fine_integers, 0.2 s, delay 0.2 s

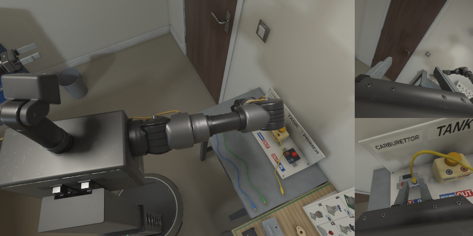R 298 -775 82, 18 -71 -68, -96 -26 2, 26. L 535 206 518, 46 -88 -8, -83 -46 31, 110. Base. Camera -223 -325 1186, 46 -1 -89, -14 -99 -7
29773,-77519,8213,19871,-15070,8573,2643,53527,20636,51783,16936,-6921,12845,11000,0,0,0

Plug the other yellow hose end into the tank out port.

26020,-72948,12511,20659,-14201,6474,2643,53489,20681,51792,16932,-6923,12852,11000,-2,0,-2
